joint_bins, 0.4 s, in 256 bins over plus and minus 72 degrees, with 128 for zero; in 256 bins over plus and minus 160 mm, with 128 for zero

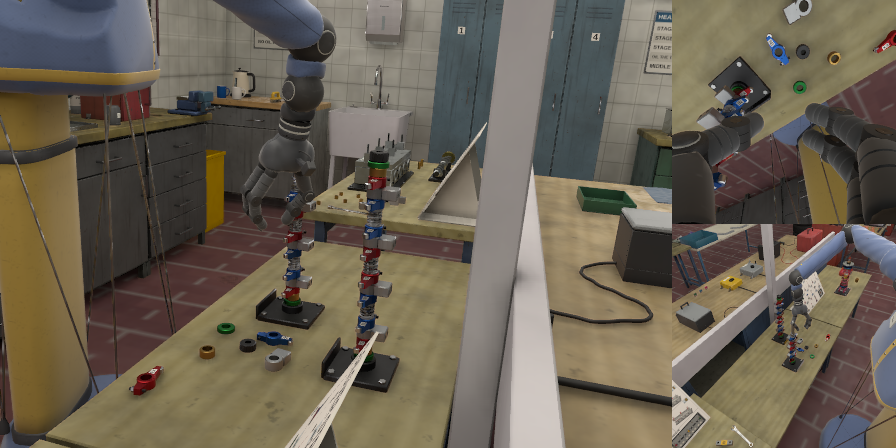R joints 96 67 -123 113 -65 7 -79, 549 -438 275, -19 17 -97, -83 -55 7, 42, tips 0 -33 176, 15 31 178, -15 32 178. Torso joints 907. Base. Camera 650 -1614 602, 2 96 -28, 100 -1 6

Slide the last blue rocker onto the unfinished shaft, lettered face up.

118 123 120 126 142 103 79 72 128 128 128 128 128 128 128 128 128 127 128 128 128
